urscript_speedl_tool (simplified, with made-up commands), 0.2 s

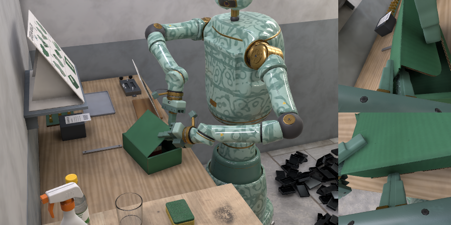R -4 784 1386, -12 94 -31, -53 20 83, 0. L -40 781 1314, -79 33 52, 52 80 28, 7. Base. Camera 917, -1 46 89, 100 2 0

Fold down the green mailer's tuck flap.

right: speedl(in_tool([-0.016, 0.019, 0.090, 0.00, 0.00, 0.00]), a=5)
right: rq_move(255)
left: speedl(in_tool([-0.008, 0.097, 0.009, 0.48, 0.01, 0.77]), a=5)
left: rq_move(246)
set_base([0.000, 0.000, 0.00])
